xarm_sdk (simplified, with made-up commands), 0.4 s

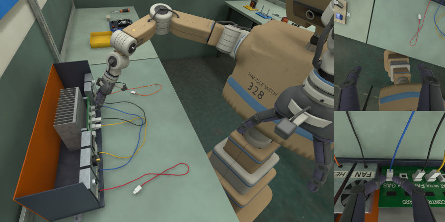R 564 -499 79, 50 -16 -85, 34 94 3, 13, tips 0 -16 145, 0 15 146. L 390 125 353, 0 0 -100, 0 -100 0, 126, tips 0 75 146, 0 -74 147. Base. Camera 672 146 646, -43 -55 -71, -81 59 4
right.set_servo_cartesian([564.3, -499.1, 78.8, 178.2, 31.4, 159.1])
right.set_gripper_position(91)
right.move_thumb(0.0, -15.5, 144.8)
right.move_index(0.0, 14.5, 145.7)
left.set_servo_cartesian([390.3, 125.3, 352.7, -179.9, 0.2, 0.0])
left.set_gripper_position(850)
left.move_thumb(0.0, 74.6, 146.0)
left.move_index(0.0, -74.1, 146.5)
base.move(0.0, 0.0, 0.0)

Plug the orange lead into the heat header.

right.set_servo_cartesian([492.7, -510.8, 98.5, 178.9, 31.5, 148.0])
right.set_gripper_position(164)
right.move_thumb(0.0, -20.5, 145.7)
right.move_index(0.0, 20.5, 146.7)
left.set_servo_cartesian([389.7, 125.4, 352.9, -179.9, 0.1, 0.0])
base.move(-0.3, 0.1, 0.0)
